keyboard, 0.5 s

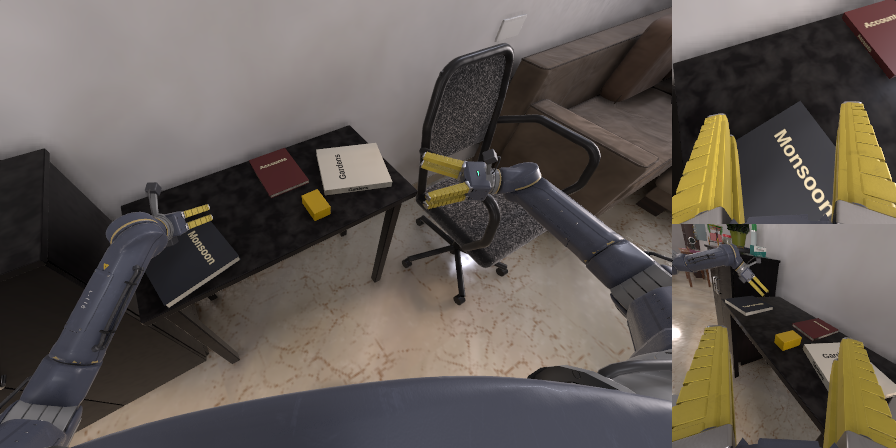R 226 523 535, -99 7 11, 11 -6 99, 110. L -434 638 499, -13 66 74, 97 -6 23, 110. Camera 736, 0 80 60, 100 0 0

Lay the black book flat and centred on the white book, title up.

L> a2 f43 s38 k14 e4
